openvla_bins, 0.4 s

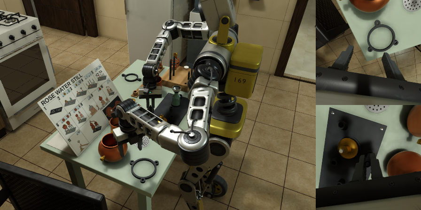R -36 26 1368, 1 92 40, -100 4 -5, 11. L -106 178 1060, 0 78 62, 88 -30 38, 66. Base. Camera 945, 0 -78 -62

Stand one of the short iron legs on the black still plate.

128 132 130 128 128 128 1 128 128 128 128 128 128 152 128 128 128
